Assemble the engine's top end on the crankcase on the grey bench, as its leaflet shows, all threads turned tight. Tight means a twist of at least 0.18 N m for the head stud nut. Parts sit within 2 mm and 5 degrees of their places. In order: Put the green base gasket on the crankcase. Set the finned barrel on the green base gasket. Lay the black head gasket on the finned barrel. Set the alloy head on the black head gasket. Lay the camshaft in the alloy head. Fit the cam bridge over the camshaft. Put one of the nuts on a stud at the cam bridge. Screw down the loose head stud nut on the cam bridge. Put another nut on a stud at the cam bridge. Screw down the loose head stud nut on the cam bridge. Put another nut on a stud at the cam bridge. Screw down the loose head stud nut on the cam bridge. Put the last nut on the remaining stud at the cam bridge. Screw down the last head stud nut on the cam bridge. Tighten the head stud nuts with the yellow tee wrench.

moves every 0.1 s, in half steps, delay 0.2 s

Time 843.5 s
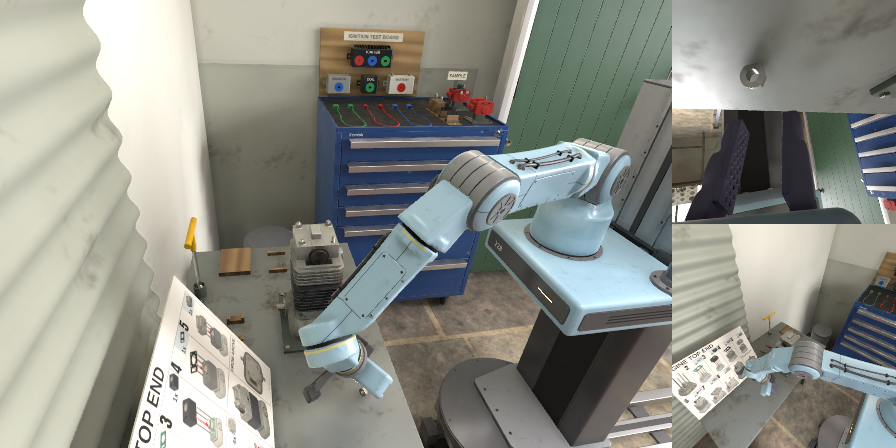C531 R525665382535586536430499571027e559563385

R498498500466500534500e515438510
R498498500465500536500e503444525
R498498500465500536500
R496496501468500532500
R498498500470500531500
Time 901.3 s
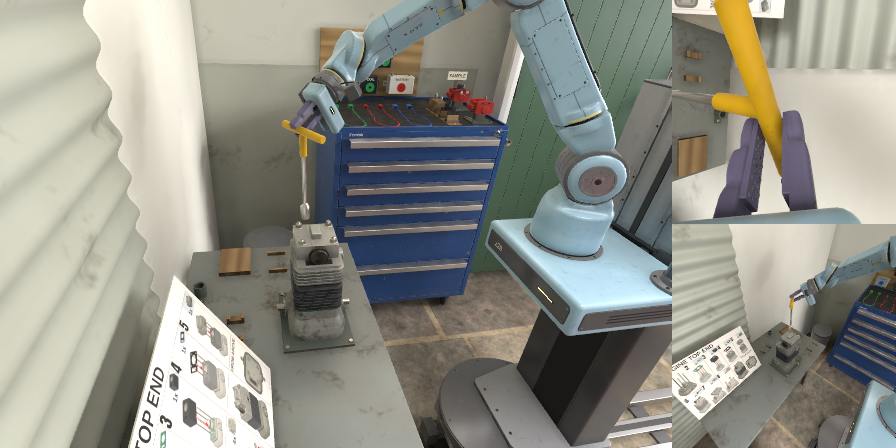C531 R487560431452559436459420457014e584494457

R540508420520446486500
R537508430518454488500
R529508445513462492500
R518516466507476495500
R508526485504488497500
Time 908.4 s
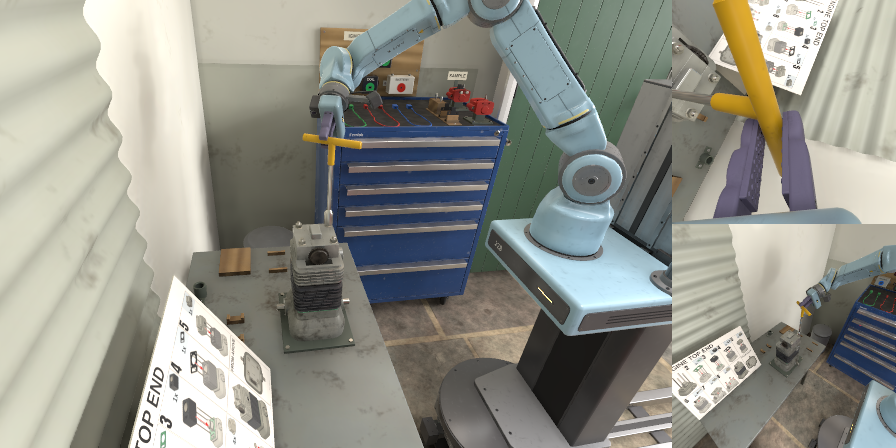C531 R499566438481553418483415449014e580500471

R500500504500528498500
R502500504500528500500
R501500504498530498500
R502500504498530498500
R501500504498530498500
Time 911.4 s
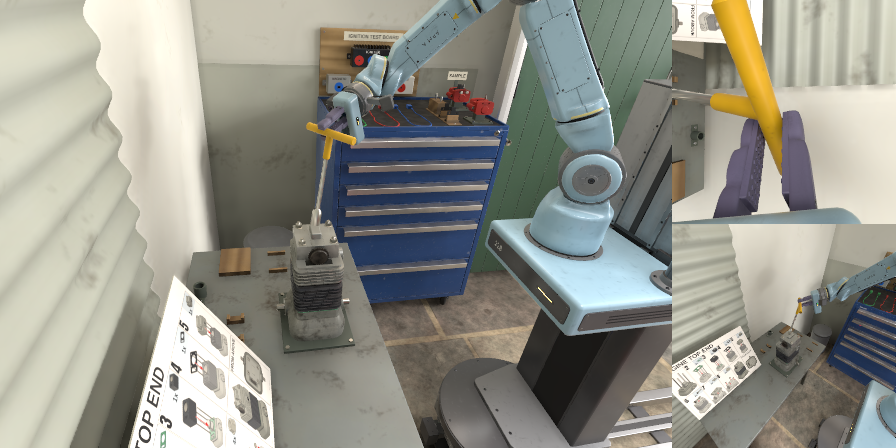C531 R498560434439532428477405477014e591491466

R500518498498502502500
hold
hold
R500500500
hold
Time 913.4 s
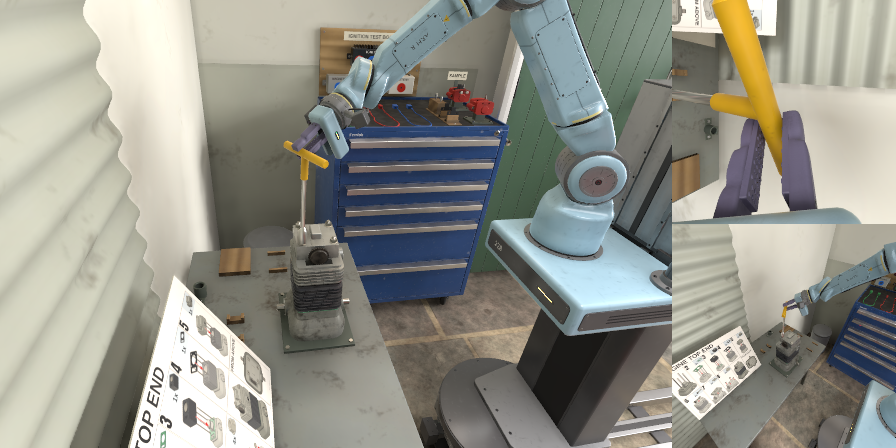C531 R486566422437551442461414468014e585493456

R503500504500528498500
R504500502500528498500
R504500502498528500500
R504500502498530500500
R504500502498530498500
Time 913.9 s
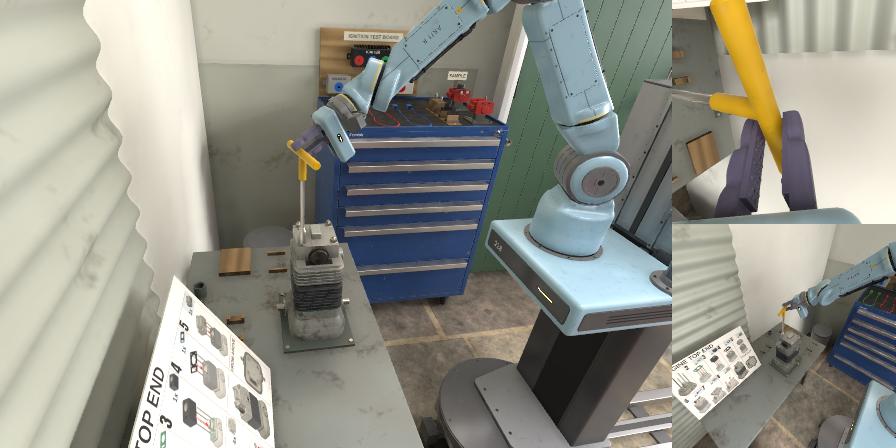C531 R487566423424551460454414478014e589490450

R504500502498530498500
R504500502496528500500
R502500500496518500500
hold
hold
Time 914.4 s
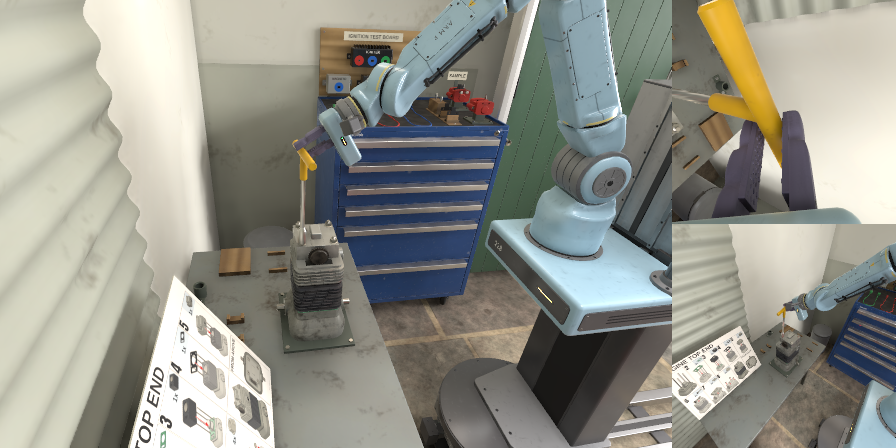C531 R487565424417551477451414489015e592488439

hold
R502500500498510500500
R502500500498516500500
R502500498498514500500
hold
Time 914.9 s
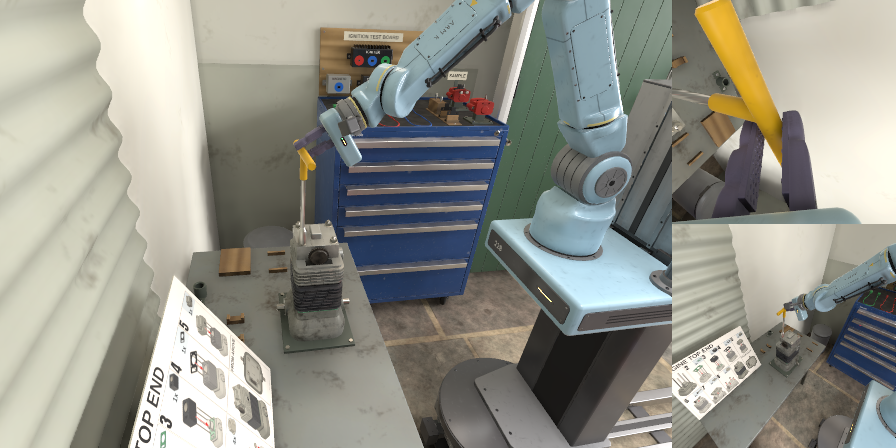C531 R487565424416551481450414491015e593488437

hold
R500500498496494500500
R498500496496486500500
R499500496498478500500
R498498496498474498500
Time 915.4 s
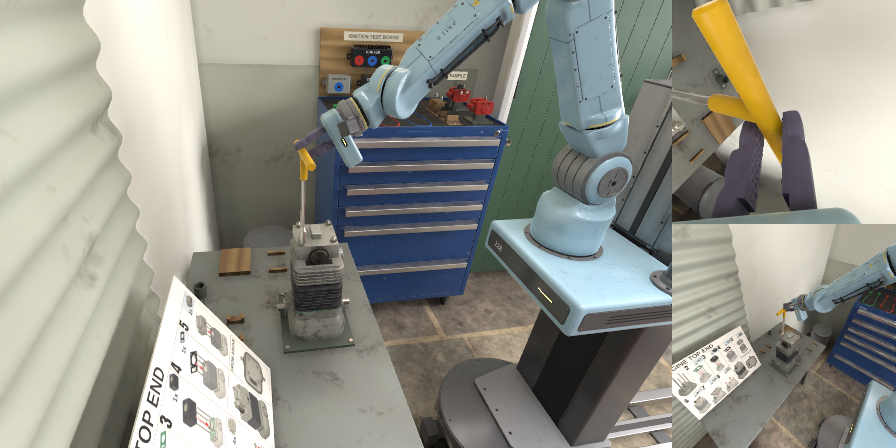C531 R487565424416550481450414491015e593488435

R500488498498480498500
R500474500498490500500
R496466500
R487472506
R466498514500502500500
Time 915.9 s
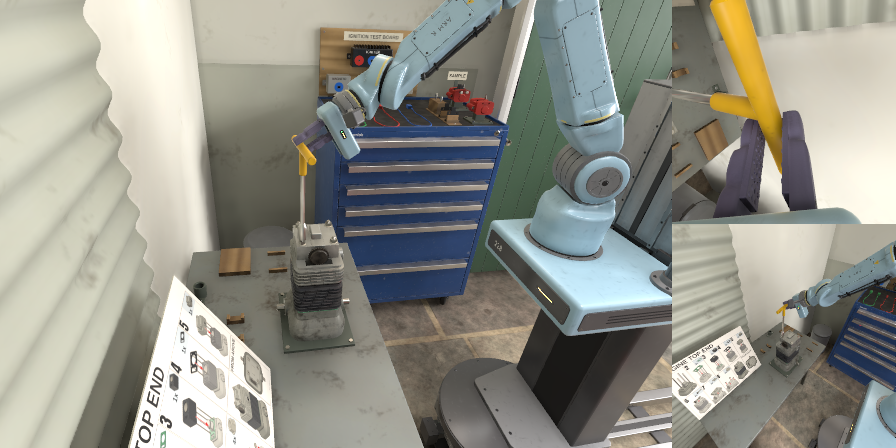C531 R487561423420551467452414484014e593488447

R443528519
R428548525500504500500
R424558529500506500500
R424560527
R424562527500504500500
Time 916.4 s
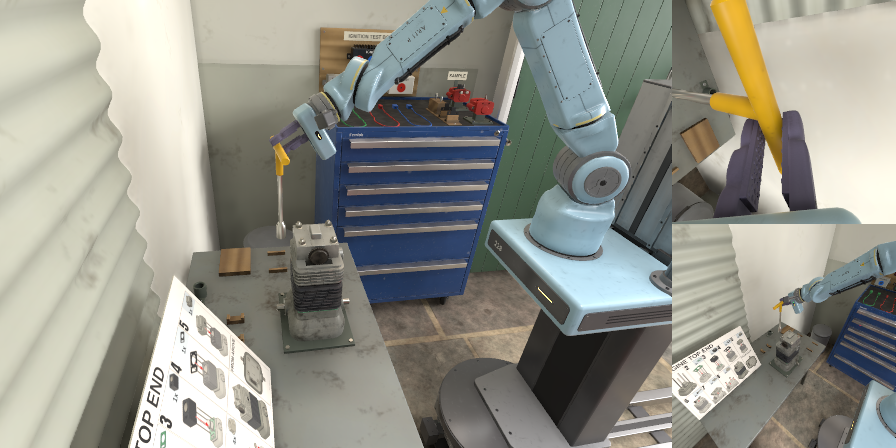C531 R474567428420551469451414485014e583494450

R424562531500506500500e429568520
R422562529500506500500
R422562531
R426558527500504502500
R437550524500504502500
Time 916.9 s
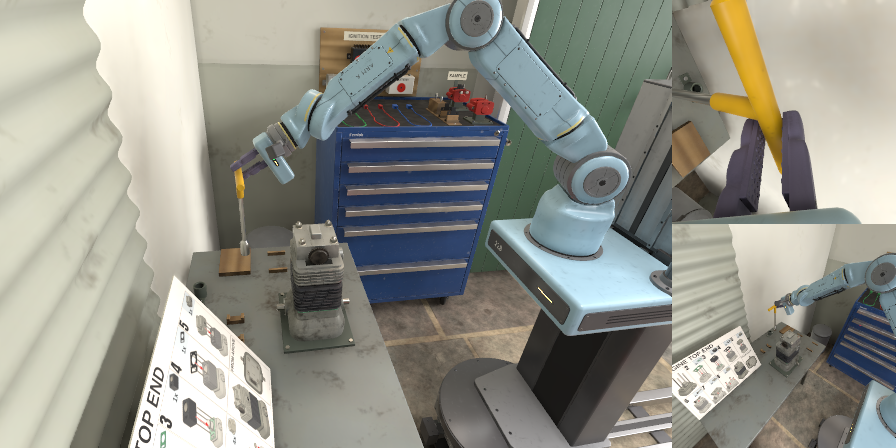C531 R450586436419551473450414487014e560516456

R445544518500504500500
R447540522500504500500
R443544523500504500500
R439546525500504500500
R440550517500504500500
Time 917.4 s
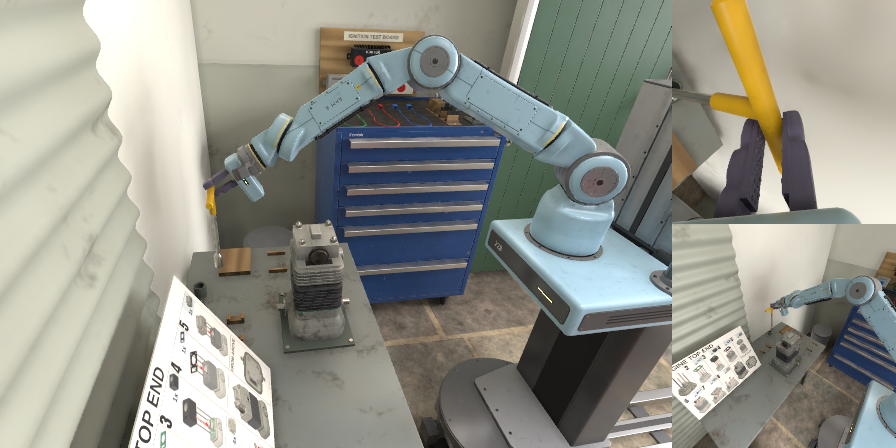C531 R436598442417551476450414489014e551532461

R443556517
R458554513500502500500
R477548503
R494530501
R500512502
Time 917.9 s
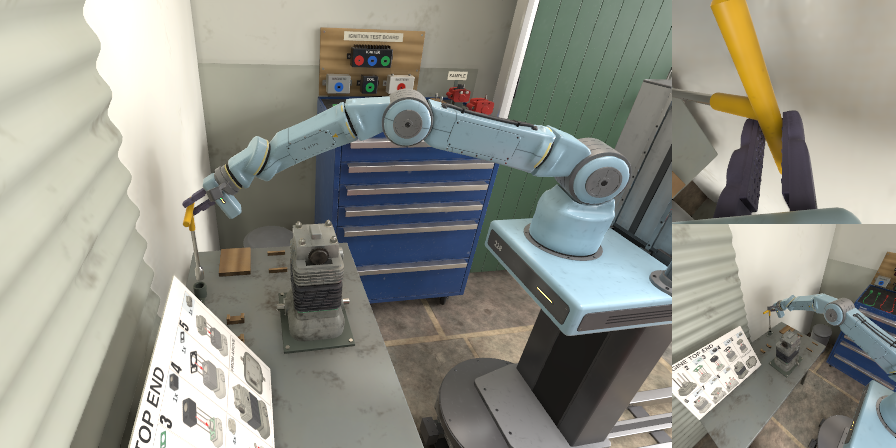C531 R422612447417551478450414490014e541557452

hold
hold
hold
R498506500500502500500
R498512500502504500500
R498514498
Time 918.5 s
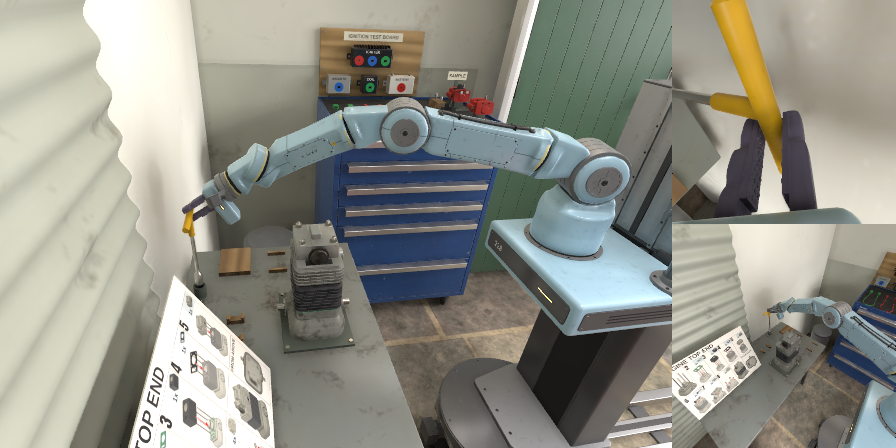C531 R421615447417551478450414490014e540562452

R500510498
R500506500
hold
hold
hold
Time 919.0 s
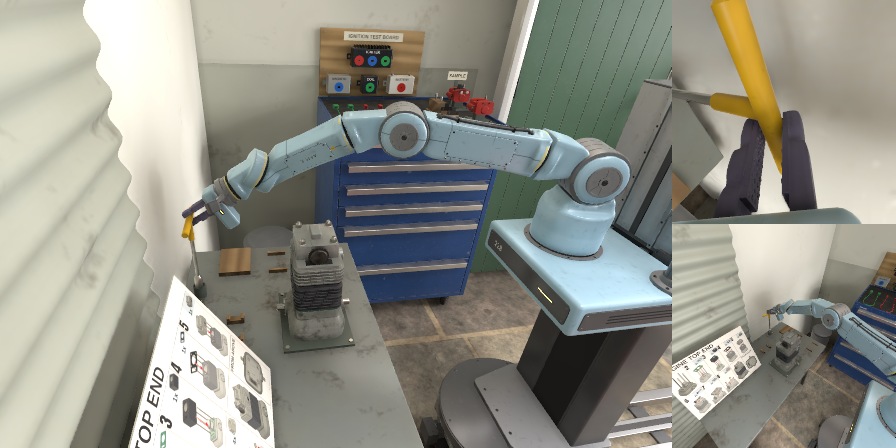C531 R421618447417551480450414490014e540563452

R500518500
R500536500
R500536500
R500520500
R502510500
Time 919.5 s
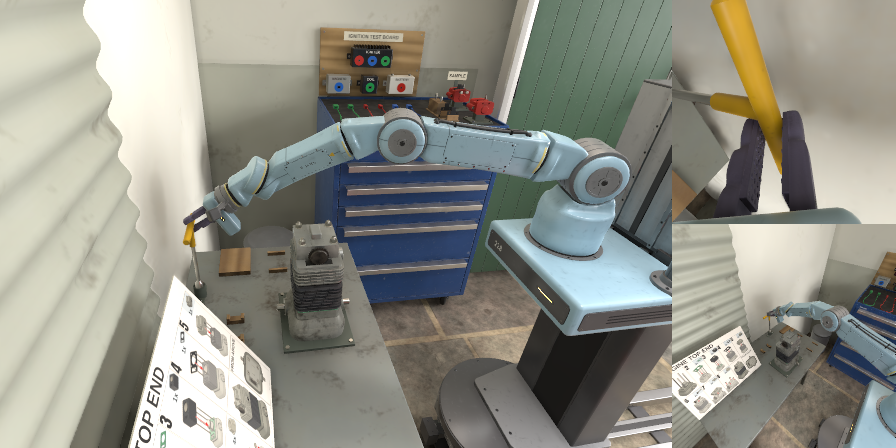C531 R421624447417551480450414490014e539568452

R500504500
hold
hold
R500500500500500502516
hold
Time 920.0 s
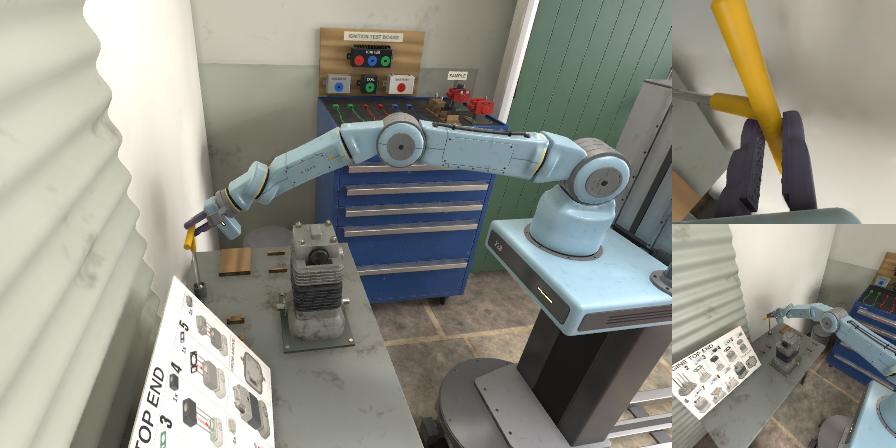C531 R421625446417551480450414490014e539569453

hold
hold
R502498500
R513488506
R527476509500502500500
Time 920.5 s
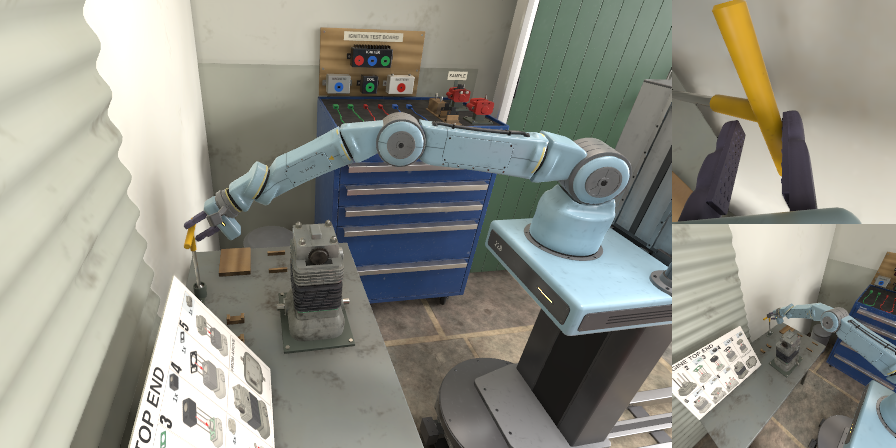C531 R421625447416551480450414490030e539569454

R531472510e516442550
R528478501500498498500e516452532
R526484499e512456514
R526484503e512454497
R530478504
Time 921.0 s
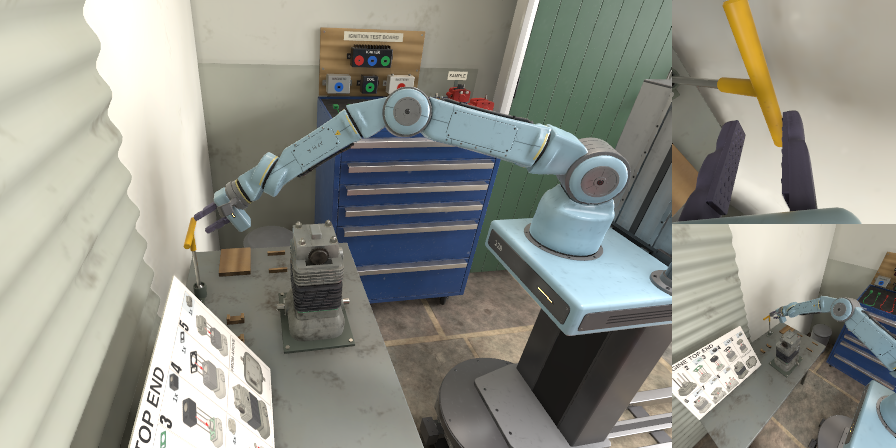C531 R428619448417551480450414490030e543555463

R544462501
R558444505
R566434504
R566436500
R564436500
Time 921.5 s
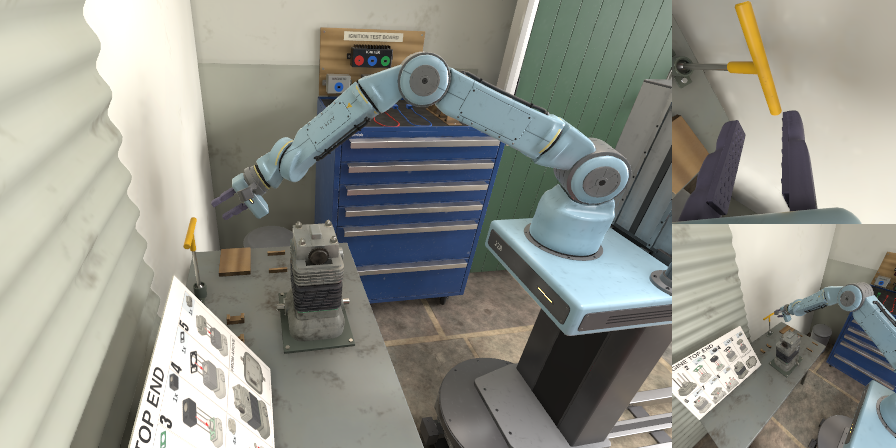C531 R442607449416551480450414490030e549533457

R563436500500500500500
R563436498
R559442497
R549452498
R532468500
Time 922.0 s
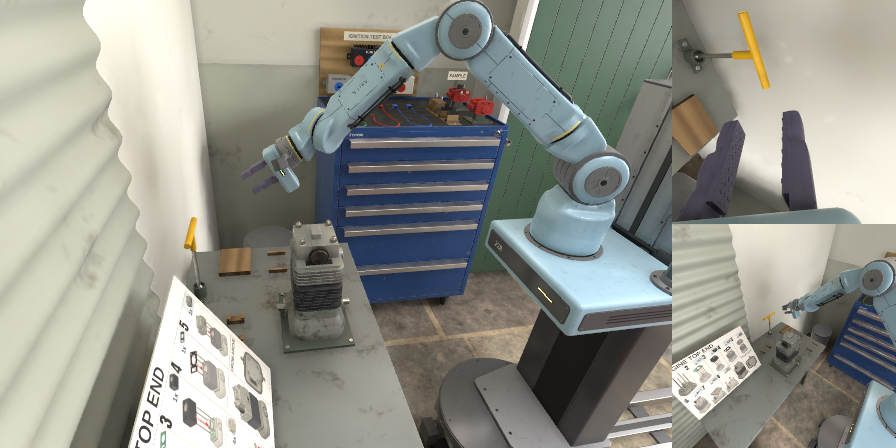C531 R458591450416551480450414490030e560515453

R514486500
hold
hold
hold
hold
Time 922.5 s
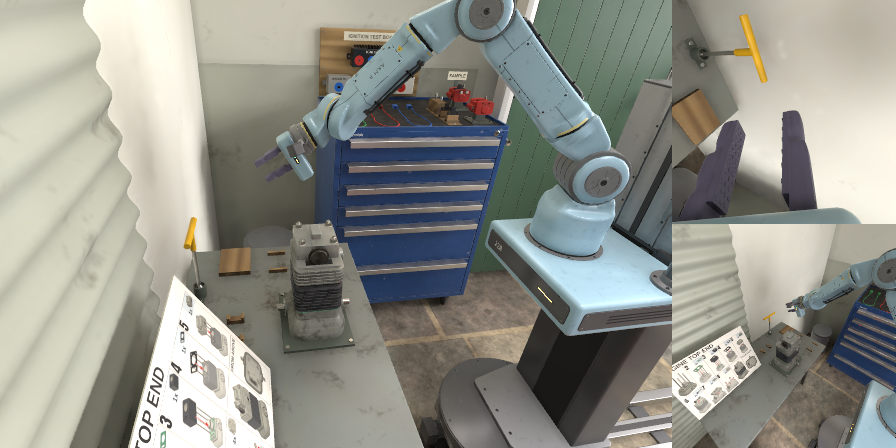C531 R464586450416551480450414490030e568507452

hold
hold
hold
hold
hold
